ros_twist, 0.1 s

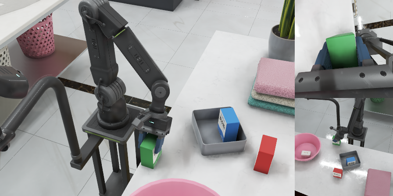R 232 -169 76, 0 -48 -87, -100 0 0, 45. Camera 534 -820 886, -32 69 -65, 91 40 -3

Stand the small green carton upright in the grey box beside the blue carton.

twist: {linear: {x: 0.000, y: 0.000, z: 0.151}, angular: {x: 0.00, y: 0.00, z: 0.09}}
gripper: {position: 0.041}
